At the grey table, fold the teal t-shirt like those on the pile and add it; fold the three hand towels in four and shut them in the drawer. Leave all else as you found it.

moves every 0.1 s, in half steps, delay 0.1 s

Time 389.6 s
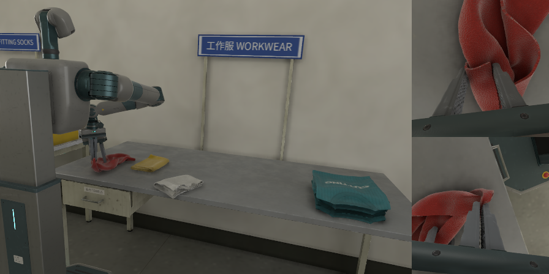C513 R350623623500600500425500434004e429534643 L347640658521598501598479504034e257543679

L489496497500500500490
L489494497500500500490
L489494499500500500491
L489496499
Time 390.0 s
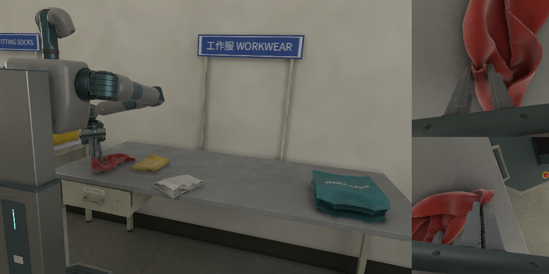C513 R350623623500600500425500434004e429534643 L344639658521598501598479504017e254542678

L491496498500500500492
L491496497
L491496497
hold
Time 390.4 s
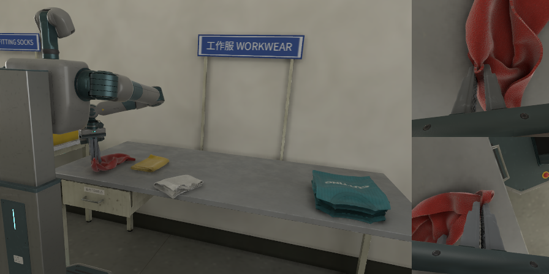C513 R350623623500600500425500434004e429534643 L343639658521598500598479504012e252541678

hold
L499498498501500502507
L501498498501500502490
hold
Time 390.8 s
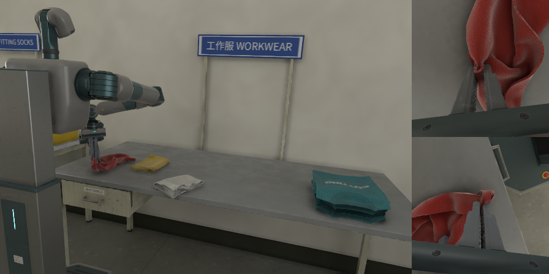C513 R350623623500600500425500434004e429534643 L342638658521598500598479504013e252541678

L501498498502500499495
L501498498502500499495
L499498498500500500495
hold
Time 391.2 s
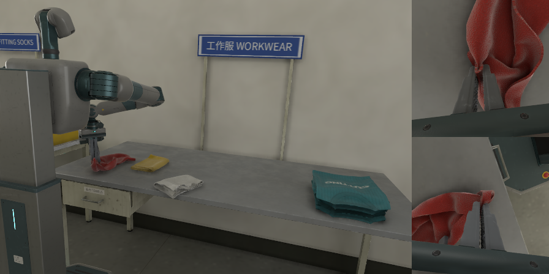C513 R350623623500600500425500434004e429534643 L342638658521598501598479504010e252541678

hold
L501498498
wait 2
L501498498502500499510
L501498498500500500506
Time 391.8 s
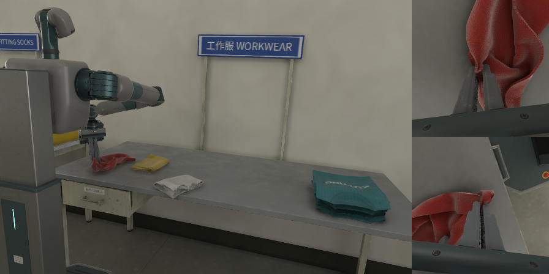C513 R350623623500600500425500434004e429534643 L342638658521598501598479504019e252541678

hold
hold
hold
hold
L499498498502500499508
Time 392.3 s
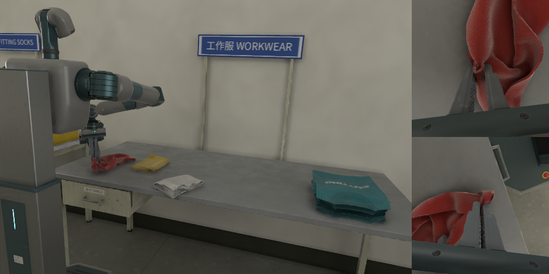C513 R350623623500600500425500434004e429534643 L342638658521598500598479504016e252541678

L499494498
L497490497
L497482497
L497478497
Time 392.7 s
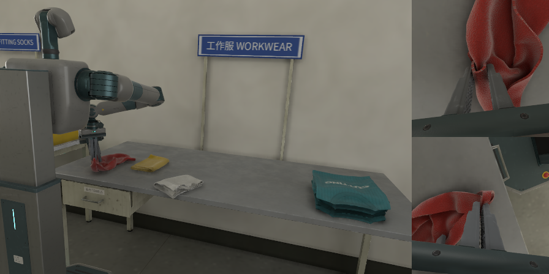C513 R350623623500600500425500434004e429534643 L342638658521598501598479504024e252541678

L498476499
L498480499e501478504
Le503484503
hold
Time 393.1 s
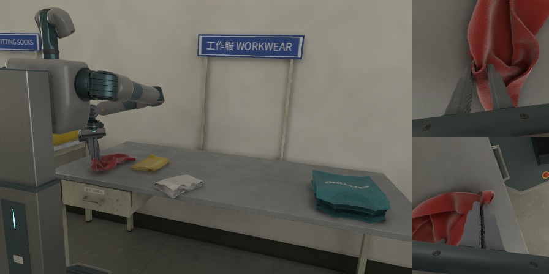C513 R350623623500600500425500434004e429534643 L341634658521598501598479504024e251538678

hold
hold
L499494496500500500492
L499490496500500500490
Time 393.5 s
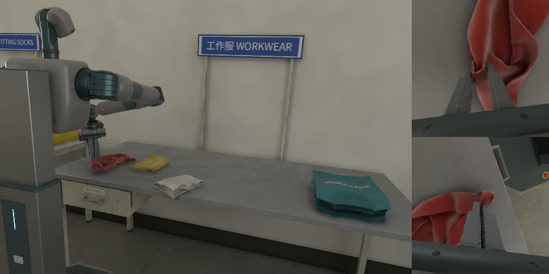C513 R350623623500600500425500434004e429534643 L341634658521598501598479504016e251537678

L499492498500500500494
hold
L501498498
hold
L501498498500500500494
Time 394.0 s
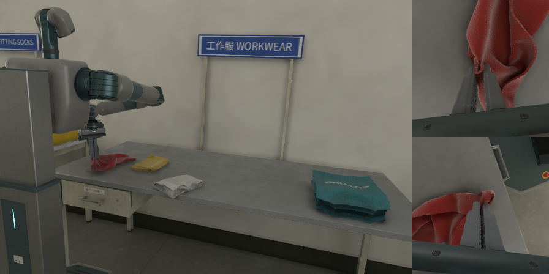C513 R350623623500600500425500434004e429534643 L341633658521598501598479504012e251537678

L501498498500500500494
hold
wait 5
L501498498500500500511
hold
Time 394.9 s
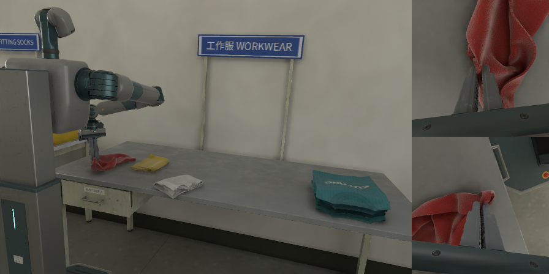C513 R350623623500600500425500434004e429534643 L341633658521598501598479504008e251537678

hold
hold
L499496498
L499492498
L497486497
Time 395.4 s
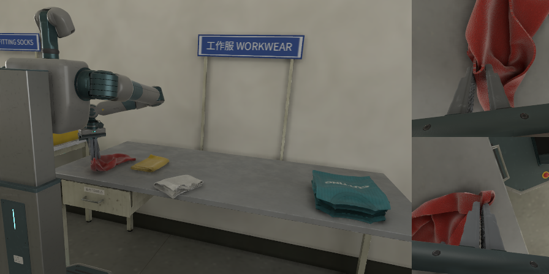C513 R350623623500600500425500434004e429534643 L341633658521598501598479504019e251536678

L497482497
L497478497
L495474497
L495472497
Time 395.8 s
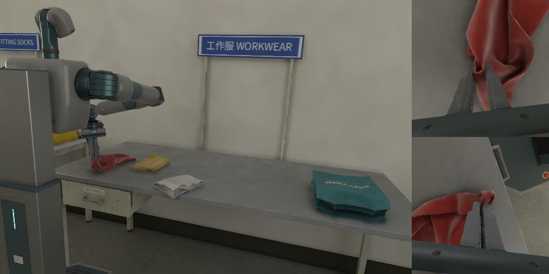C513 R350623623500600500425500434004e429534643 L340629658521598501598479504019e250534678

L495472497
L498478499
L499486498
hold
